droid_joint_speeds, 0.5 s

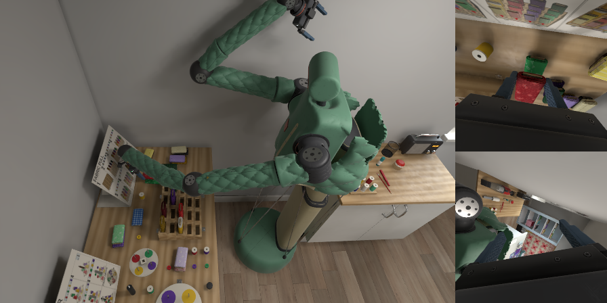R joints 95 -5 3 133 11 75 54, 113 -291 965, -82 -22 -52, -30 -60 74, 110. L joints 65 6 -76 40 78 -95 34, 925 26 85, -37 -1 -93, 4 -100 0, 55. Torso joints 901. Base. Camera 485 950 1462, -3 -65 -76, -99 -7 10

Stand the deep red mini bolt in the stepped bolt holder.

[0.00, 0.00, 0.00, 0.00, 0.00, 0.00, 0.00, 0.00, 0.01, 0.53, 0.03, 1.08, -0.18, 0.09, 0.54, 0.59, 0.002, 0.000, 0.000, 0.000]
